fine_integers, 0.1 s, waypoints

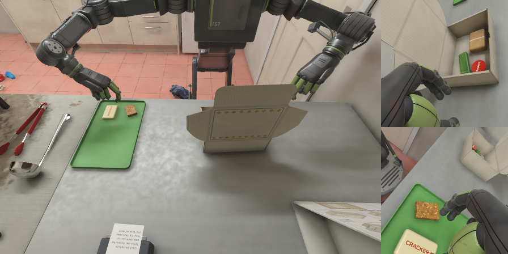R 403 -487 95, 1 1 -100, 3 100 1, 62, tips 15 8 125, 24 85 125, 6 85 125, -10 41 66, -21 39 59. L 454 214 174, 3 -1 -100, -57 82 -2, 36, tips 15 -21 125, 24 -72 125, 6 -72 125, -10 -40 66, -21 -39 59. Base. Camera 952 -154 588, -63 0 -77, -1 100 1
40294,-48669,9508,540,31349,124,6160,1534,821,12453,2396,8472,12539,635,8488,12533,-981,4063,6555,-2092,3947,5933,45396,21449,17437,-9236,29727,-258,3565,1493,-2137,12483,2359,-7179,12531,608,-7227,12513,-989,-4036,6594,-2112,-3927,5933,0,0,0

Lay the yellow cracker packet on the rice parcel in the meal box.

40316,-50064,7295,849,31361,-58,6159,1535,849,12453,2392,8394,12538,626,8429,12536,-984,4062,6483,-2132,3946,5875,45428,21469,17444,-9147,29738,-293,3546,1478,-2151,12482,2281,-7236,12449,612,-7221,12516,-992,-4036,6565,-2081,-3931,5938,-7,-3,2
